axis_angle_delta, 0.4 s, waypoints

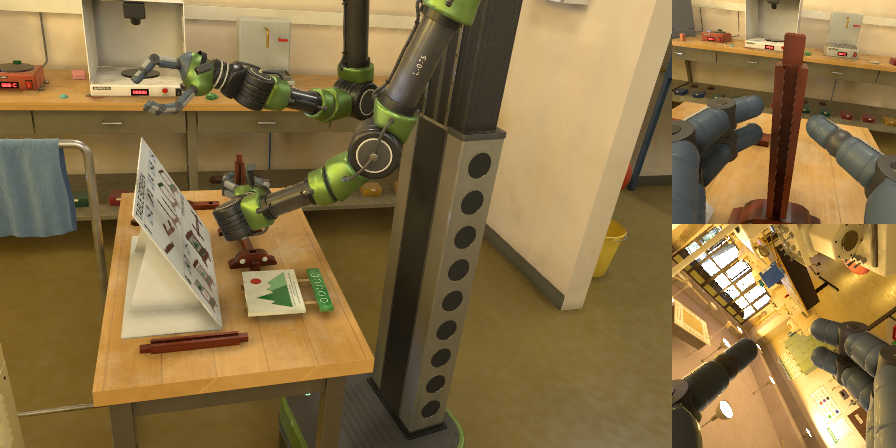R 574 -80 421, 93 29 -23, -34 40 -85, 38, tips 0 -28 145, 12 27 147, -12 27 147. L 347 -205 162, -2 -100 -2, -100 2 0, 30, tips 0 25 145, 12 -23 147, -12 -23 147. Base. Camera 704 1096 721, -39 -81 -45, -91 40 8

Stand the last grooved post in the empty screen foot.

right position: -4.5 0.9 -4.4; rotation: -0.72 0.28 0.64 20.4; gripper: 3.8; thumb: 0.0 0.0 0.0; index: 0.0 0.0 0.0; middle: 0.0 0.0 0.0
left position: 2.0 6.1 0.1; rotation: 0.64 0.64 0.43 9.9; gripper: 4.0; thumb: 0.0 0.4 0.1; index: 0.0 -0.5 0.0; middle: 0.0 -0.5 -0.1
base: 0.0 0.0 0.0
